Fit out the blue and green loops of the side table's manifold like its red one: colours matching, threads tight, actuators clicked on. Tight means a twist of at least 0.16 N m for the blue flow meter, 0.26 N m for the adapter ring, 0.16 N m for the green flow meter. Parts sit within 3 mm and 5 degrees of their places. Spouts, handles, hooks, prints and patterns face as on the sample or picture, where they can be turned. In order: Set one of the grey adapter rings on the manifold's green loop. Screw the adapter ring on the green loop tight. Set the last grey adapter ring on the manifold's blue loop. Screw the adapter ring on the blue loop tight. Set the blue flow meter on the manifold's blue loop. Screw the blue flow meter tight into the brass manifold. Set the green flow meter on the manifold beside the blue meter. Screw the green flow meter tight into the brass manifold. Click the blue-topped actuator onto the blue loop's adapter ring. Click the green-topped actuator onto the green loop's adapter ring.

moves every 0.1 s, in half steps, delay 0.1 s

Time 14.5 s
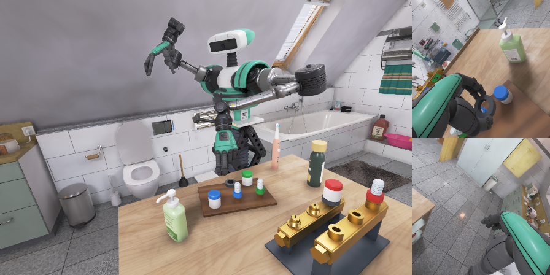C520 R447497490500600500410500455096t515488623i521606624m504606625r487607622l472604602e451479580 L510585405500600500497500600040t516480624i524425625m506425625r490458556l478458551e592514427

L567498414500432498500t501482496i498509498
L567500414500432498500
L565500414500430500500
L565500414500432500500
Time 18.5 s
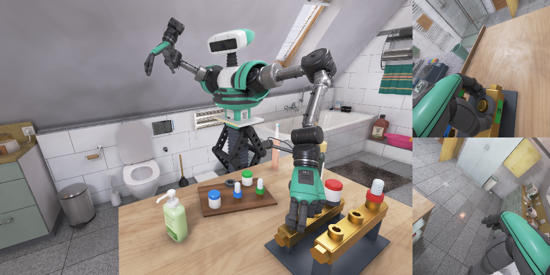C520 R447497491500600500410500455096t515488623i521606624m504606625r487607622l472604602e451479580 L552595352500600500542500591040t515479624i524425626m506424625r490457556l478458551e601504434

L503502496500554500500
L500502498500560500500t500483496i499509498m501508498
L500502498500562500500
L500502498500564500500
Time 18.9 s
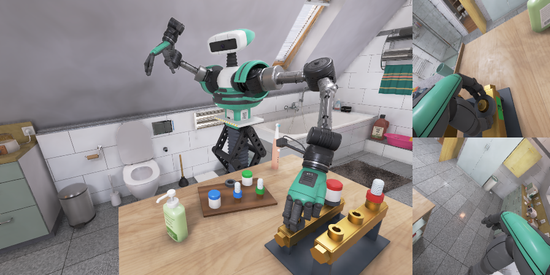C520 R447497491500600499410500455096t515488623i521606624m504606625r487607622l472604602e451479580 L552596352500600500573500569040t516480624i524425626m506425625r490457556l478458551e604512434

L500502498500570498500t500482496i499510498m500509498
L500500498500564500500t500481496m500510498
L500500498500538500500i498511498
hold
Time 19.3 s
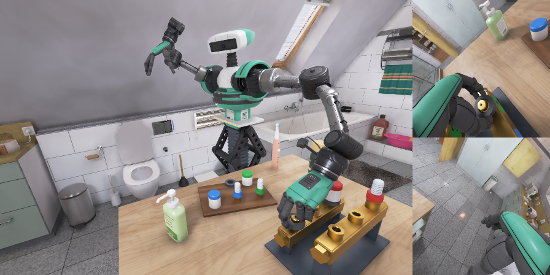C520 R447497491500600499410500455096t515488623i521606624m504606625r487607622l472604602e451479580 L552596351500600500596500528040t516479624i524425625m506425625r490457556l478458551e596518430

L500500500500502500500i498510499
hold
Lt499482496i499509499m500509498
Lt499489498i499506499m500505499
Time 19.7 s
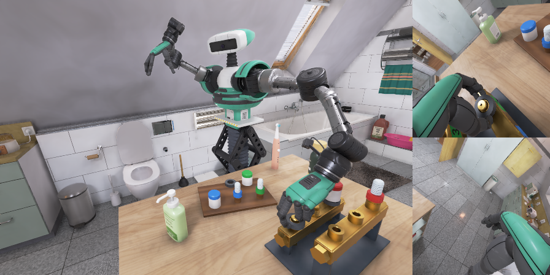C520 R447497491500600500410500455096t515488623i521606624m504606625r487607622l472604602e451479580 L552596351500600500597500522040t516480624i524425626m506425625r490457556l478458551e595518429

Lt500498500i500501500m500501500
Lt500501500i500499500m500499500
Lt500501500i500498500m500498500
Lt500502500i500498500m500498500
Lt500502500i500497500m500497500
Lt500504500i500497500m500497500
L500498500i500498500m500498500r500501502l500501501
Lt499503500r500503503l501503503
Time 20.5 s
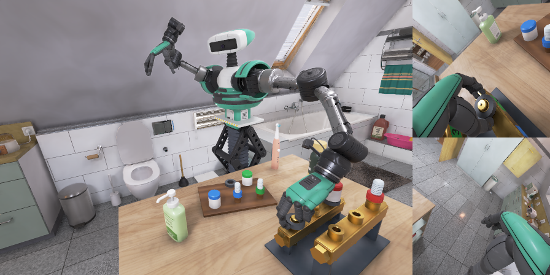C520 R447497490500600500410500455096t515488623i521606624m504606625r487607622l472604602e451479580 L552596351500600500597500522048t516483624i524420626m506421626r490457556l478458551e595518429

Lr500502506l501502505
Lr500501504
Lr500500503l500500502
L500500500500488500500r500500502l500500503
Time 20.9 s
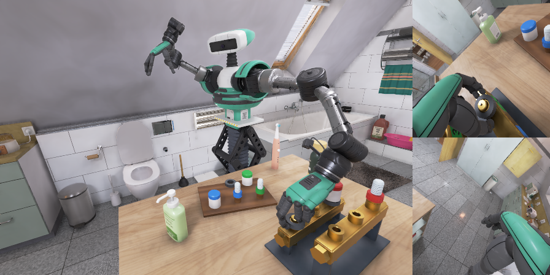C520 R447497490500600500410500455096t515488623i521606624m504606625r487607622l472604602e451479580 L552596351500600500597500522052t516486624i524420626m506420626r490460561l479461555e595518429

L500498502500460500500r500500502
L500496502500438500500r500500502l500500503
L500494502500434500500r500500502
L500496502500436502500r500500502
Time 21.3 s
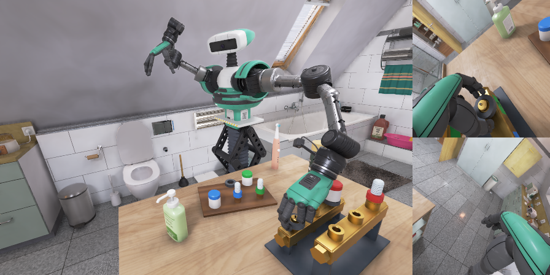C520 R447497490500600500410500455096t515488623i521606624m504606625r487607622l472604602e451479580 L552596351501600500589499546052t516486624i524420626m506420626r490460564l478461558e601516432

L498498502500438502500r500500502
L498498500500440502500
L498498500502444500500
L498500502502448500500
